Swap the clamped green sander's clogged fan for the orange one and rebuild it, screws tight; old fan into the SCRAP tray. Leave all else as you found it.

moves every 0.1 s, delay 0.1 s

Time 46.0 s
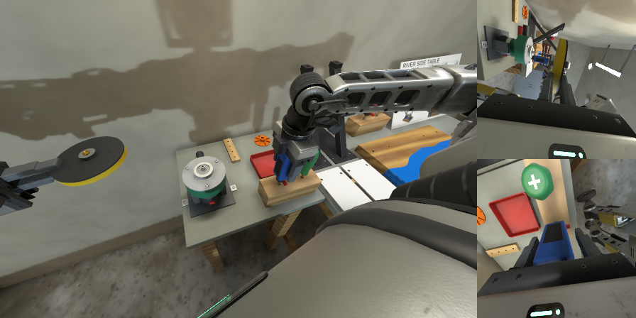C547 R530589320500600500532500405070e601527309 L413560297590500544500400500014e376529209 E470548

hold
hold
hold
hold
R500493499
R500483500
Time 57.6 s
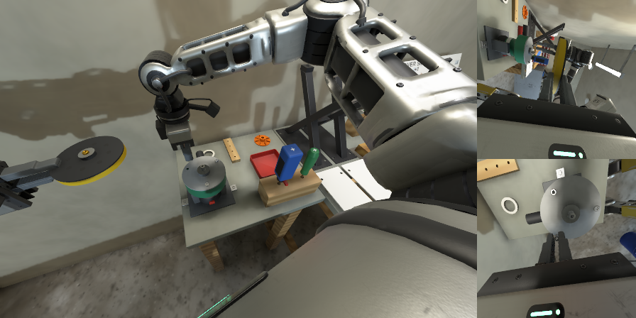C547 R464582326499600500536501407009e534512331 L413560297590500544500400500014e376529209 E470548

R531513544500500499500e526508504
R538515539e532507502 L500500500
R546516527
R551517514
R546525506
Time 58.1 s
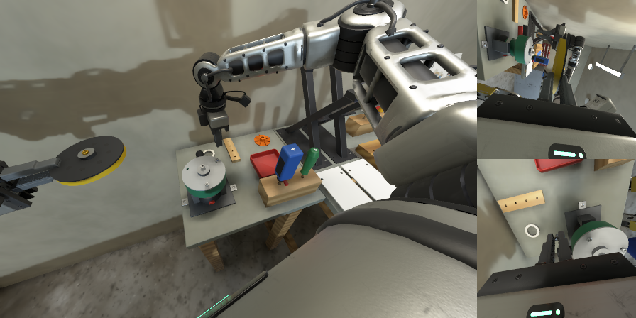C547 R484589345500600500536500407009e551516332 L413560297590500544500400500014e376529208 E470548

R535535504
R521546502
R511552501
R504546500e492518503
R501537500e491514503
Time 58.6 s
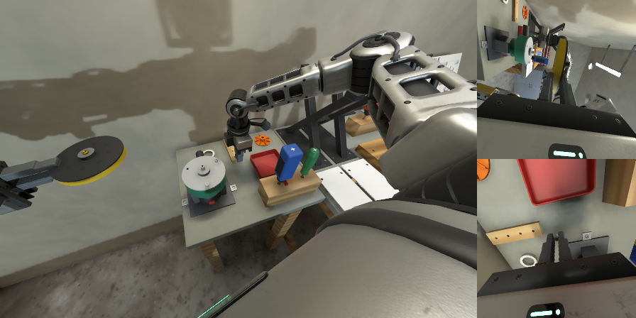C547 R498612347500600500536500407009e562526332 L413560297590500544500400500014e376529208 E470548

R500523500
R500512500
hold
R500501500
hold
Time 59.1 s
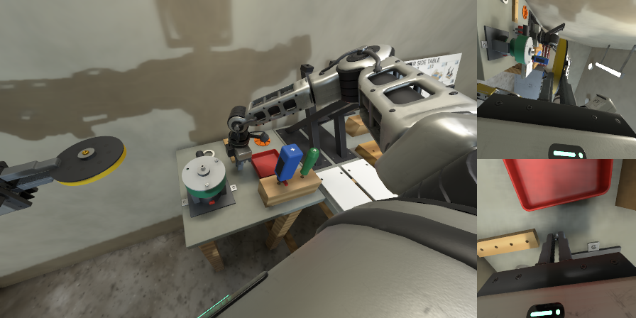C547 R498621347500600500536500407009e560531333 L413560297590500544500400500014e376529209 E470548

hold
R500500500500500500512
hold
hold
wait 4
R500493500
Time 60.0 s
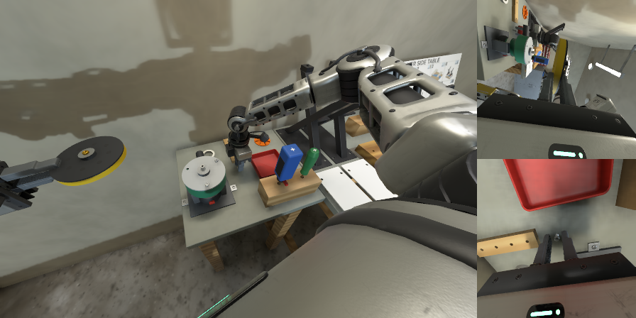C547 R498621347500600500536500407021e559531333 L413560297590500544500400500014e376529209 E470548

R499484499
R498472497500501500500
R496462495
R492456491500502500500
R487455485499504500500e499477498
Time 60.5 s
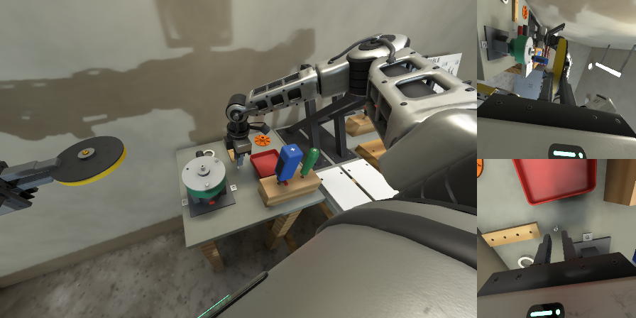C547 R497610346500600501535501406021e562526332 L413560297590500544500400500014e376529209 E470548

R482457478499505500500
R477461473500505499500
R476468472500506499500
R478477474500506500500
R484494481500504500500
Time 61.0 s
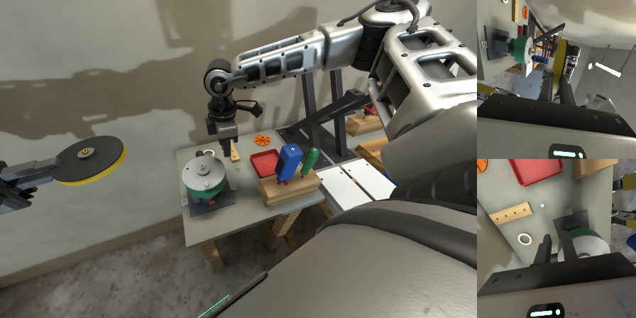C547 R487587334500600500526500403021e557514331 L413560297590500544500400500014e376528208 E470548

R490508489499502500500
R496514496499501500500
R499512499
R500507499
R500503500
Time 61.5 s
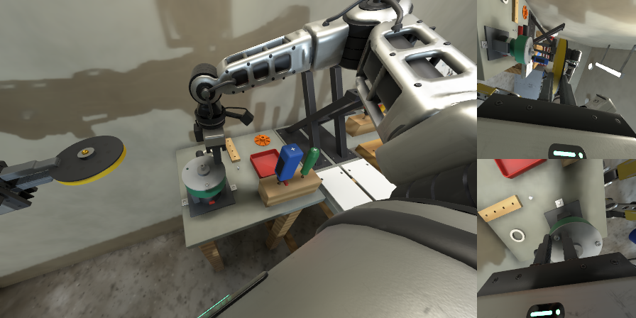C547 R482589328501600500522500402021e551515332 L413560297590500544500400500014e376528208 E470548

hold
hold
R500499501
R500499501500500501479
hold
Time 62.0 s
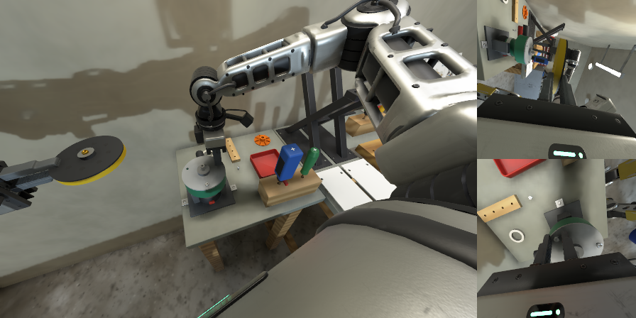C547 R482590328500600500522500402021e551515332 L413560297590500544500400500014e376528208 E470548

hold
R500500501
hold
hold
R500499501501492500500
R500498501501486500500
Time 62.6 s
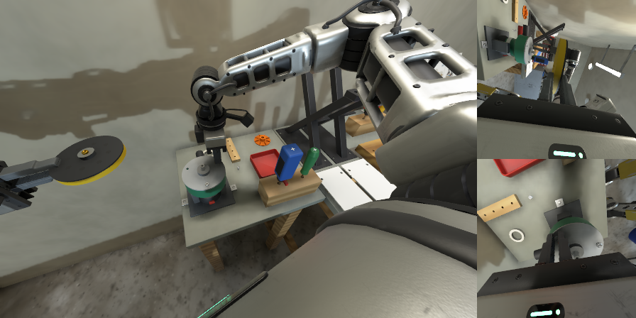C547 R482590328500600500524500403009e552515332 L413560297590500544500400500014e376528208 E470548

R500493501500490500500
R500488501
R502484502500499500500
R506486505e507492498
R513499511e512497498
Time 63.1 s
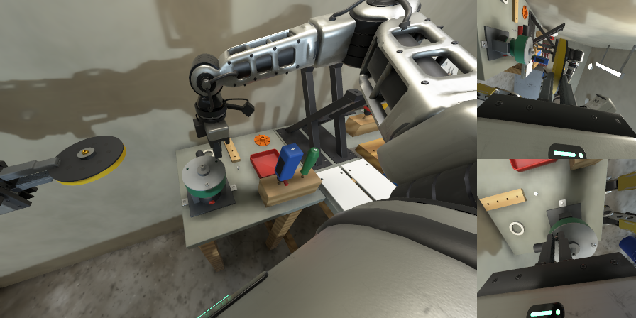C547 R483584329499600500536500407009e553514332 L413560297590500544500400500014e376529208 E470548

R520515518
R527528524
R531534527
R532537527
R529538526
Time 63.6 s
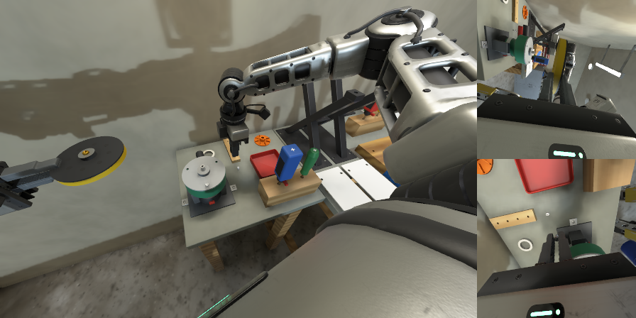C547 R496596341499600500536500407009e563519331 L413560297590500544500400500014e376529209 E470548

R523541521
R516542514
R509536507e495512502
R503528503
R500518501
